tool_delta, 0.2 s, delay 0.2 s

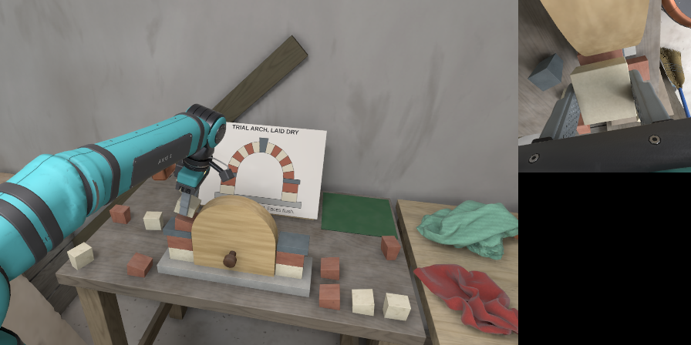R -171 499 744, -24 97 5, -20 0 -98, 50. Base. Camera 696, 1 48 88, 100 -2 0

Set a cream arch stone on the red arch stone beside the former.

R504500506500500500491 B500500500
